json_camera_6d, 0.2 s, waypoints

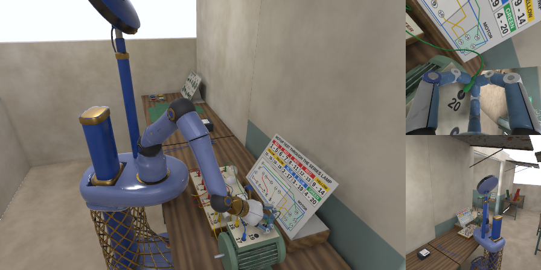R 259 318 865, 79 40 46, 49 2 -87, 6, tips 0 -13 131, 7 7 130, -6 8 130. Base. Camera 909, 1 -88 -48
{"arm": {"position": [0.259, 0.318, 0.865], "rotation": [0.360, -0.915, 0.184, 0.493, 0.019, -0.870], "gripper": 0.006, "thumb": [0.000, -0.013, 0.131], "index": [0.007, 0.007, 0.130], "middle": [-0.006, 0.008, 0.130]}, "base": [0.000, 0.000, 0.000]}

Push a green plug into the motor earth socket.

{"arm": {"position": [0.259, 0.320, 0.865], "rotation": [0.356, -0.916, 0.183, 0.493, 0.017, -0.870], "gripper": 0.000, "thumb": [0.000, 0.000, 0.124], "index": [-0.004, -0.003, 0.120], "middle": [0.005, -0.002, 0.120]}, "base": [0.000, 0.000, 0.000]}
